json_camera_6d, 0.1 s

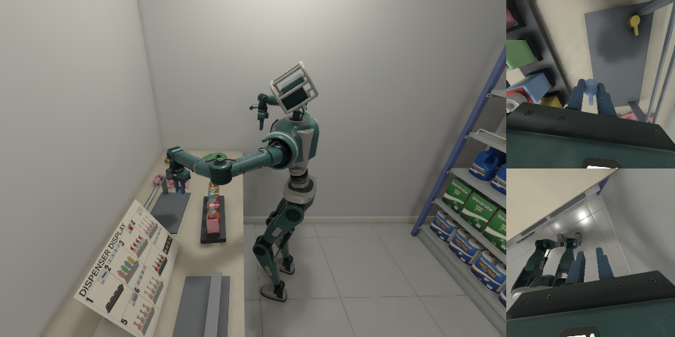R 59 -291 1712, -4 87 50, 21 -48 85, 22. L -369 112 1212, -4 87 50, -94 -20 28, 23. Base. Camera 883, 4 -87 -50
{"right": {"position": [0.059, -0.291, 1.712], "rotation": [-0.978, -0.138, 0.159, 0.206, -0.481, 0.852], "gripper": 0.022}, "left": {"position": [-0.369, 0.112, 1.212], "rotation": [-0.345, 0.455, -0.821, -0.938, -0.203, 0.282], "gripper": 0.023}, "base": [0.000, 0.000, 0.000]}

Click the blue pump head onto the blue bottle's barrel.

{"right": {"position": [0.059, -0.291, 1.712], "rotation": [-0.978, -0.138, 0.159, 0.206, -0.481, 0.852], "gripper": 0.022}, "left": {"position": [-0.352, 0.074, 1.193], "rotation": [-0.625, 0.367, -0.689, -0.780, -0.331, 0.531], "gripper": 0.014}, "base": [0.000, 0.000, 0.000]}
